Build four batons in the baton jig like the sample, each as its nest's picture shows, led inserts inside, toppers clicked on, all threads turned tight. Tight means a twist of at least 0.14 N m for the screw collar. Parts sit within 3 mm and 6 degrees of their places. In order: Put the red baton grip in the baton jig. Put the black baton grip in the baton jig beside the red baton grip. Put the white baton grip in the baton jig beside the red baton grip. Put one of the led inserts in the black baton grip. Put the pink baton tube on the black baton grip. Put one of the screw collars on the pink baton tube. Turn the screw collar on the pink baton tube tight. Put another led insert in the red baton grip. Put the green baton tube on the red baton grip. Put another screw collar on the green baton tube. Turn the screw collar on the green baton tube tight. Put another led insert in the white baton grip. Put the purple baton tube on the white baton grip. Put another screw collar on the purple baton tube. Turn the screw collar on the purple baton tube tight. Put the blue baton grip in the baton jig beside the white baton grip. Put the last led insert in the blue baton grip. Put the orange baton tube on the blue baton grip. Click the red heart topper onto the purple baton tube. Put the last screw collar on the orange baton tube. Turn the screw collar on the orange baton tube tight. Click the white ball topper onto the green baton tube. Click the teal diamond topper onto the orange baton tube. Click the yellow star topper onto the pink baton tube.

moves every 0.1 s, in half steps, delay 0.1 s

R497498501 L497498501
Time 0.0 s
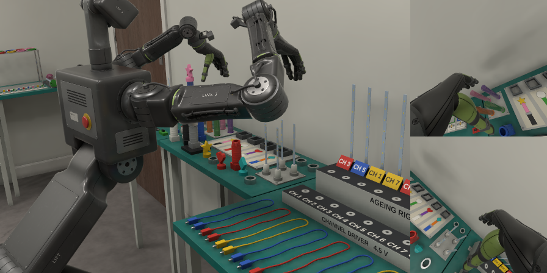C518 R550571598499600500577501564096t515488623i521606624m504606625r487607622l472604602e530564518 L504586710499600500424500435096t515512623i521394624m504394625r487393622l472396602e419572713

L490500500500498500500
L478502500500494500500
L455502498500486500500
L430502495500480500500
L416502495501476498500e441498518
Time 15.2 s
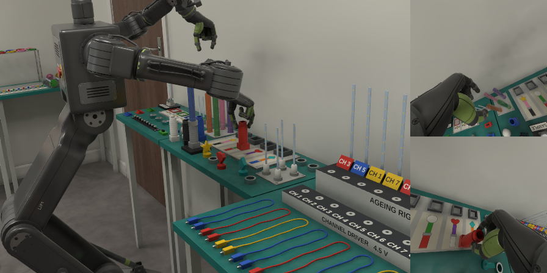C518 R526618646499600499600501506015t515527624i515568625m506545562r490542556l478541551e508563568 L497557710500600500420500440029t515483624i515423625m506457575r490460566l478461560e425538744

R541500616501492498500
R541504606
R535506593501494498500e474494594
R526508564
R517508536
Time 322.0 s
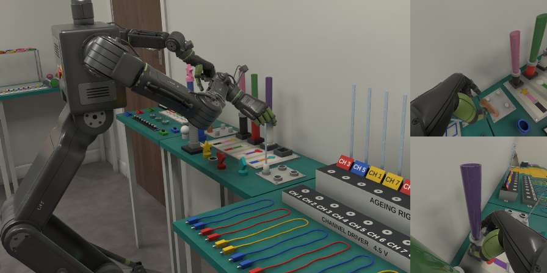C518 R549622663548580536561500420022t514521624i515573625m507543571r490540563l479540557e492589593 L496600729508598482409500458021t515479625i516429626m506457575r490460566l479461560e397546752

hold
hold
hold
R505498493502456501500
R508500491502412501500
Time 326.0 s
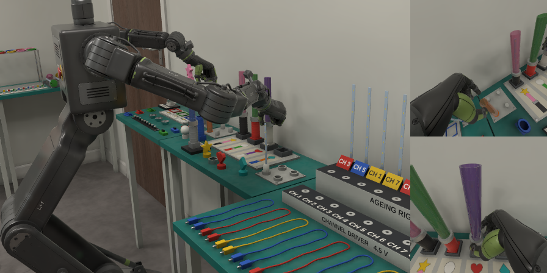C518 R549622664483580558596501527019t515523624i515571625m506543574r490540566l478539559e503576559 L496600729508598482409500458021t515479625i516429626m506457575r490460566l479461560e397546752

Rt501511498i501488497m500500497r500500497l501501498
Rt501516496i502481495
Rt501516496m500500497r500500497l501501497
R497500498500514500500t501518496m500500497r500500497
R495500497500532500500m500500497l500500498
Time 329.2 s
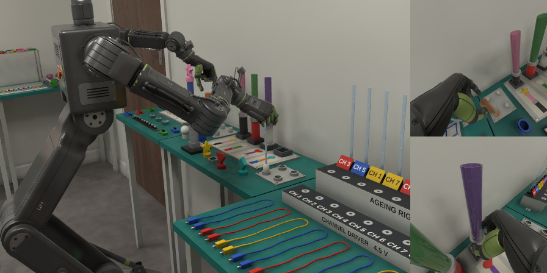C518 R549622664530580552586501449017t514525624i515569625m506545562r490543556l478542551e496590577 L496600729508598482409500458021t515479625i516429626m506457575r490460566l479461560e397546752

R497500501499542497500t503518495
R496500502498550499500
R497500501500548500500
R498500499500530500500
hold
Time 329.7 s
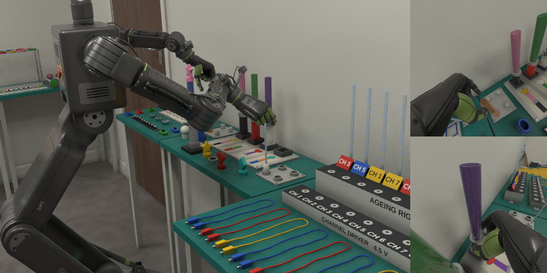C518 R549622664544580541568500426017t513525624i515569625m506545562r490543556l478542551e492590591 L496601729508598482409500458021t515479625i516429626m506457575r490460566l479461560e397546752

Rt505517496i502482495
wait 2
Rt504513497i501487497
Rt501504499i500495499
Rt500499500i500501500
Rt500497500i500503500
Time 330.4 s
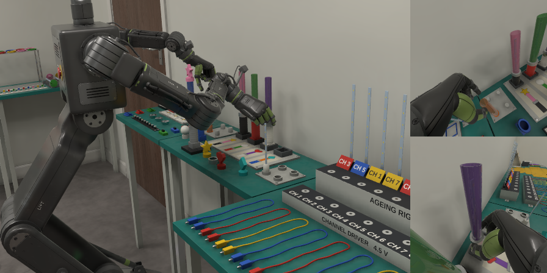C518 R549622664547580537561500421018t513524624i515569625m506545562r490543556l478542551e492590593 L496600729508598482409500458021t515479625i516429626m506457575r490460566l479461560e397546752

Rt500496500i500505500
hold
R498496499
hold
Rm500500501r500499501l500500501
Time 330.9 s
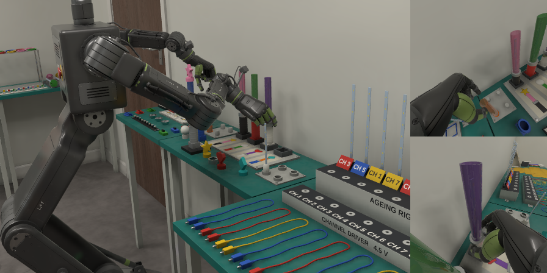C518 R549623664548580536561500421025t512520624i515575625m506545562r490543556l478542551e492590593 L496601729508598482409500458021t515479625i516429626m506457575r490460566l479461560e397546752

Rt502499501i500501500m500499505r500498504l500498503
Rm500498507l501497504
Rt502499501m500498508r500499506l500499504
Rt501499500m500500506r500499505l500500502
R496496495m500501504r500499504l500500502
R488490489r500500502
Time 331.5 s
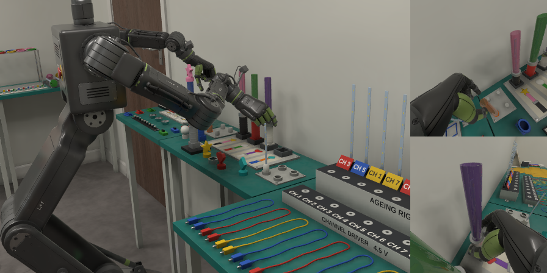C518 R549623664548580536561500421026t514518625i515575625m506543572r490541563l478540556e492590593 L496600729508598482409500458021t515479625i516429626m506457575r490460566l479461560e397546752

R479484481500498500500i500501500m500500502r500500502l500500502
R472478478500484500500m500500501e511502456
R464474478500466500500e517500434
R460470491500448500500r500500501l501499502e516498424
R455472508500434500500e516492424
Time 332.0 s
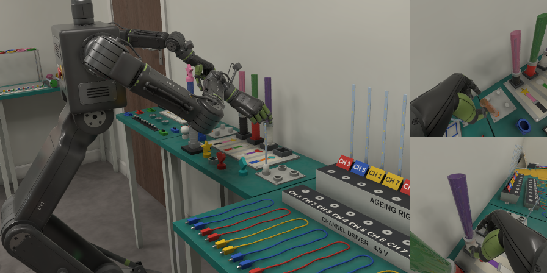C518 R543618660543580542571500429027t515518624i515576625m506544574r490540566l478540558e494591583 L496600729508598482409500458021t515479625i516429626m506457575r490460566l479461560e397546752

R454478524500428500500e515484433
R454486534502426501500e512482445
R454492541502426501500e511480456
R453496543500426500500e514476469
R452500547500426500500e517472483
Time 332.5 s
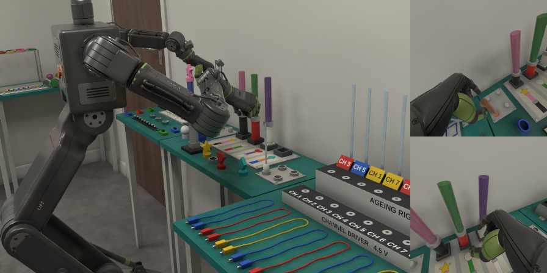C518 R531614667511580559598500480027t515518624i515576625m506544574r490540566l479539560e498587566 L496600729508598482409500458021t515479625i516429626m506457575r490460566l479461560e397546752

R453504550502426501500
R453506553501426503500
R450508555499426502500
R448510557502430501500
R448510557502432501500
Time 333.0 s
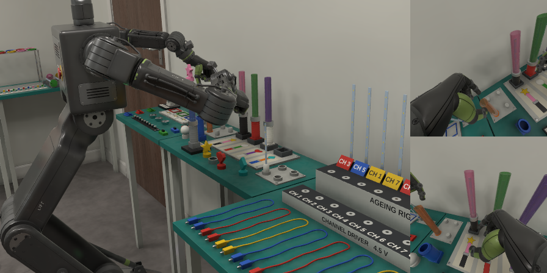C518 R514616682467580550584502554027t515518624i515576625m506544574r490540566l479539560e503578567 L496600729508598482409500458021t515479625i516429626m506457575r490460566l479461560e397547752

R446510557501434498500
R443508561501434498500
R436508560502434501500
R429508560502434501500
R436504550503444499500e461496609
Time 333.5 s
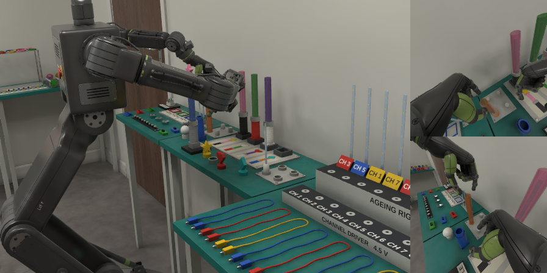C518 R500619695445580525543501590027t515518624i515576625m506544574r490540566l479539560e502576589 L496601729508598482409500458021t515479625i516429626m506457575r490460566l479461560e397547752

R452500535501462498500e471482580
R474498516501480498500e484484545
R489498502
hold
hold
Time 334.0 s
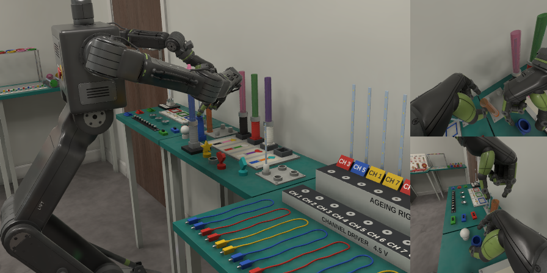C518 R488620705439579504507501600027t515518624i515576625m506544574r490540566l479539560e495574607 L496601729508598482409500458021t515479625i516429626m506457575r490460566l479461560e397546752

Rt501501500i500499500
R498506499t501503500i500497500
R498516499500502500500t501507499i501493499m500500498r500500498l500500498e497500505
R499526497t500502500i500498500m500500501r500500499l501500500e495500507
R501532496t500505499i500495499m500500499r500500499l500500499
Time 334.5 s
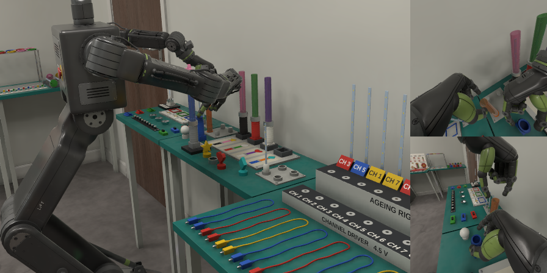C518 R488622705439579504508501600023t515521624i515573625m506544574r490540566l479539559e495574607 L496601729508598482409500458021t515479625i516429626m506457575r490460566l479461560e397546752

R498528496t500501500i500499500m500500501r500500501l500500501
R497520498t500498500i500501500
R499508497
hold
hold
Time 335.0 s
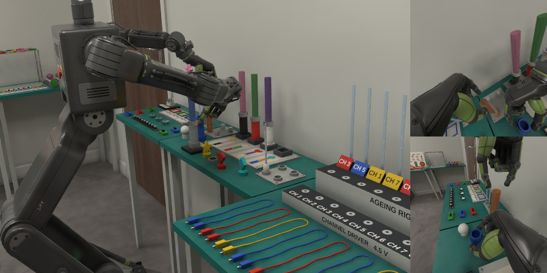C518 R488629705439579504508501600021t515522624i516572625m506544574r490540566l479539559e493576608 L496601729508598482409500458021t515479625i516429626m506457575r490460566l479461560e397546752

Rt500504501i500497501
hold
R498498499t500504500i500496500
Rt500505500i500494500
Rt500504499i500495499
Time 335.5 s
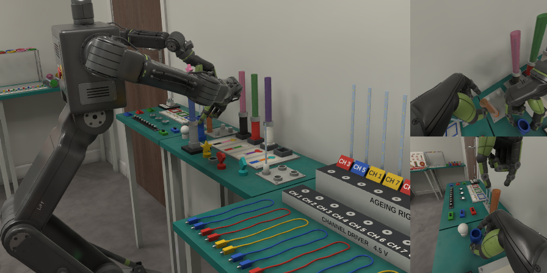C518 R488629705439579504508501600017t515525625i516569626m506544574r490540566l479539560e493576608 L496600729508598482409500458021t515479625i516429626m506457575r490460566l479461560e397546752

Rt500508498i500492498m500500498r500500498l500500498
Rt500512497i501489497m500500497r500500497l501500497
Rm500500497
R498498496t501512497i502489497m500500497r500500497l501501497
Rm500500497r500500497
Rm500500497r500500497l500500498
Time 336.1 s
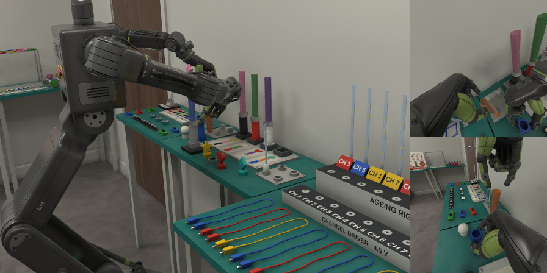C518 R488629705439579504508501600014t515526624i515567625m506544571r490540563l479539556e493576608 L496600729508598482409500458021t515479625i516429626m506457575r490460566l479461560e397546752

R499498497m500500497r500500497l500500498
hold
Ri501488497m500500497r500501497l500501498
hold
R499490497m500500497l500501498
R501478496500502500500m500501498r499501499
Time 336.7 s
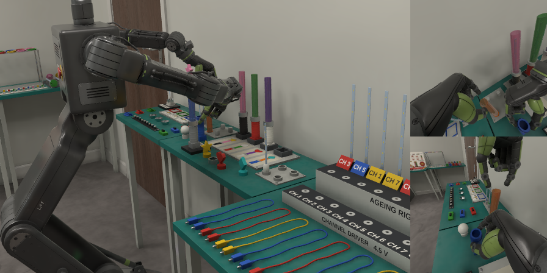C518 R488629705439579504508501600014t515526624i516568625m506544565r491541557l479541552e493576608 L496600729508598482409500458021t515479625i516429626m506457575r490460566l479461560e397546752

R510470485500510500500
R527472468500522500500
R550478442500538500500r500501499l500501500e548484407
R571488415500552500500e551476377
R580494402500560500500e541466370
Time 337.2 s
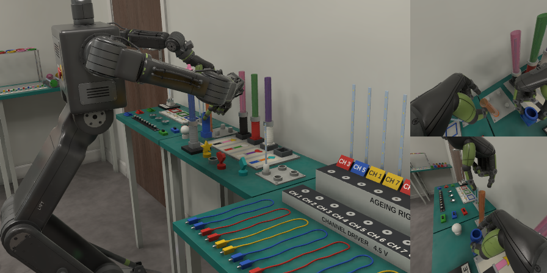C518 R496623697442580517529501596015t515527624i516567625m506545563r490542556l478542551e501573595 L496601729508598482409500458021t515479625i516429626m506457575r490460566l479461560e397546752

R576494404502560501500e530456387
R570490413502558501500e520450404
R567490418499554502500e508464415
R564488422499552502500e494494421
R570488420502558501500
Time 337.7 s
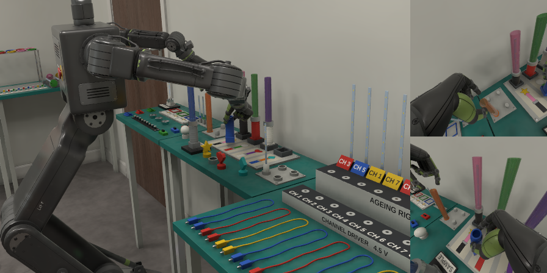C518 R516622675457580542571501570015t515527624i515567625m506545563r490542556l478542551e508563565 L496601729508598482409500458021t515479625i516429626m506457575r490460566l479461560e397546752

R583484412502566501500
R594482410500570500500
R600486416498572499500
R600494430500570500500e490518490
R596502450500564500500e498516513
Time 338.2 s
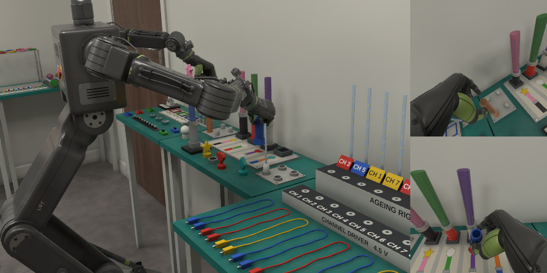C518 R543618651492580560599501511015t515527624i515567625m506545563r490542556l478542551e502570546 L496600729508598482409500458021t515479625i516429626m506457575r490460566l479461560e397546752

R578508469500550500500e502516528
R552512485500534500500e504514529
R528506495498520499500
R508502498
hold
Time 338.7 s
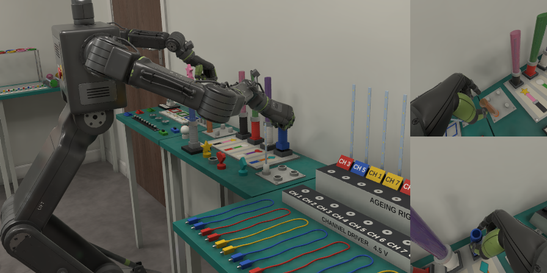C518 R559621645513580559597501477015t515527624i515567625m506545563r490542556l478542551e502574551 L496601729508598482409500458021t515479625i516429626m506457575r490460566l479461560e397546752

hold
R498498499
hold
hold
R497496501
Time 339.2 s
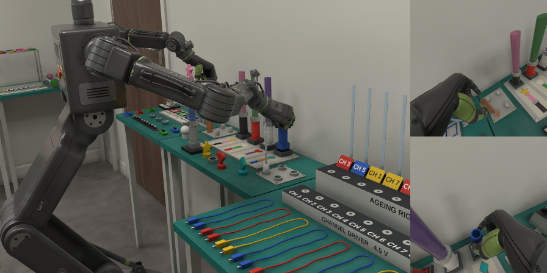C518 R559621645513580558597501477015t515527624i515567625m506545563r490542556l478542551e502574551 L496600729508598482409500458021t515479625i516429626m506457575r490460566l479461560e397546752

hold
hold
hold
R498500499
R500504500
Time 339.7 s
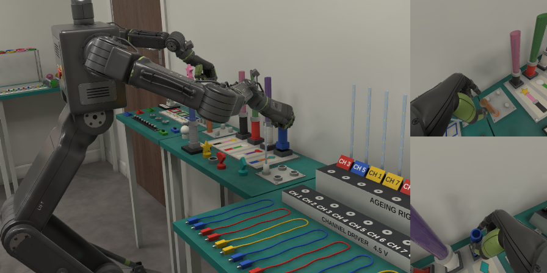C518 R559621646513580558597501477015t515527624i515567625m506545563r490542556l478542551e502574551 L496600729508598482409500458021t515479625i516429626m506457575r490460566l479461560e397546752

R500506500497498501500
R499508497
R499508497500500500500
R498508496
R497506498
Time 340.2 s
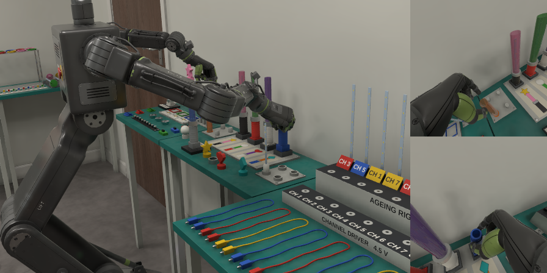C518 R559623646513581558597501477015t515527624i515567625m506545563r490542556l478542551e502574552 L496600729508598482409500458021t515479625i516429626m506457575r490460566l479461560e397546752

R498508499
R498508499
R499508497
R499508497
R498506499
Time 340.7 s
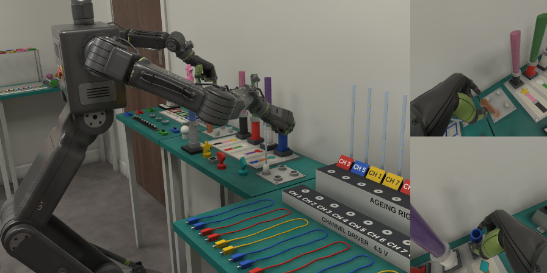C518 R559625646513581558597501477015t515527624i515567625m506545563r490542556l478542551e501576552 L496600729508598482409500458021t515479625i516429626m506457575r490460566l479461560e397546752

R498504499
hold
hold
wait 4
Rt501508498i500492498r500501500
Rt500502500i500498500r500501500
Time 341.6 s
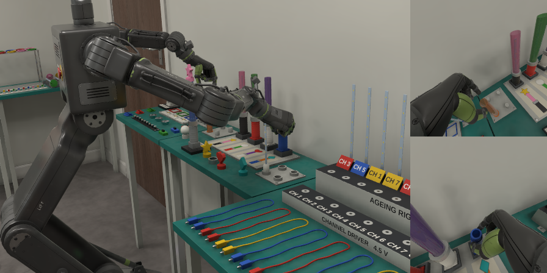C518 R559627646513581558597501477015t515527624i516567625m506545563r490542556l478542551e501577552 L496600729508598482409500458021t515479625i516429626m506457575r490460566l479461560e397546752

Rt500499500i500501500r500499500
R498498496t500497500i501504500r500499500
R496492485t500496500i500505500
R492482473t500501500i500499500
R487466459500498500500t500501500i500498500m500499504r500500503l501498502
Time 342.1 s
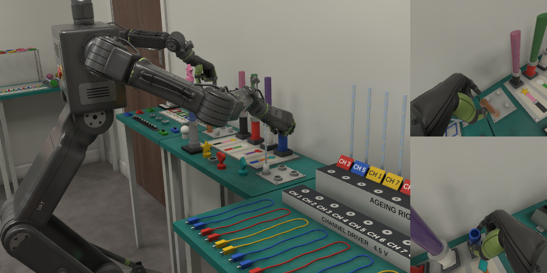C518 R559626644513581558597501477021t515523624i515572625m506545563r490542556l478542551e501576551 L496601729508598482409500458021t515479625i516429626m506457575r490460566l479461560e397546752

R480448452497494501500i500498500m500499507r500499504l500499503e496464446
R473424447496490502500m500499507r500497504l500498505e496446439
R467404446494488501500m500500506r500499505e491442435
R461394444494488501500m500500502r500500504e485438434
R457396443494488501500m500500502r500501503l500500502e480438435
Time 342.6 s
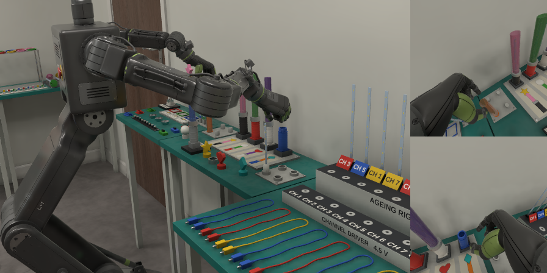C518 R552607630508583556599501484017t515524624i515570625m506543572r490540562l478540556e499566536 L496600729508598482409500458021t515479625i516429626m506457575r490460566l479461560e397546752

R457412439494488501500m500500502r500500502
R460436435494488501500t500499500r500500502l501500502
R467476438496490502500
R474520446496492502500
R486566454496490502500l500500501
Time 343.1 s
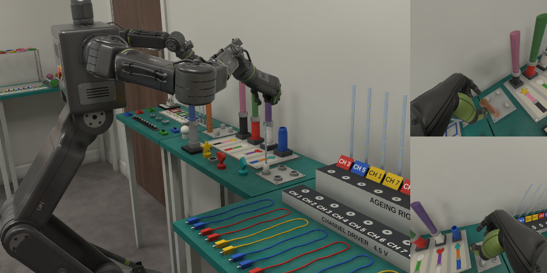C518 R542592614503585552600501494018t515523624i515570625m507543574r490540566l479539559e491554519 L496600729508598482409500458021t515479625i516429626m506457575r490460566l479461560e397546752

R493598461496488499500
R497614466496490499500
R498618474496490499500
R498610482496490499500e500528507
R497596486496492499500e503524509
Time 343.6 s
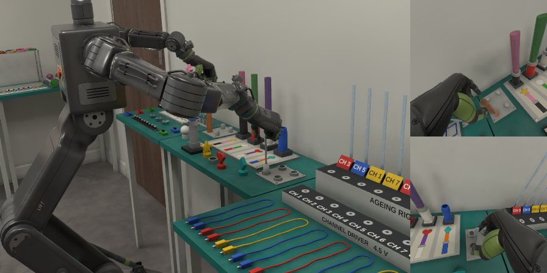C518 R540621605497587549600501504018t515523624i515570625m507543574r490540566l479539559e484559513 L496600729508598482409500458021t515479625i516429626m506457575r490460566l479461560e397546752

R498568492497494501500
R496542495
R497518498498500499500
hold
hold
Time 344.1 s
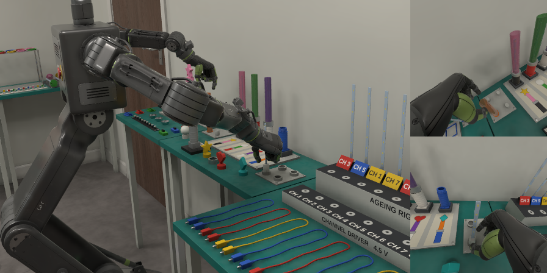C518 R540635603496588547600501507018t515523624i515570625m507543574r490540566l479539559e484564515 L496600729508598482409500458021t515479625i516429626m506457575r490460566l479461560e397546752

hold
hold
R500496500
R499496502
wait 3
R499510504t500502500i500498500
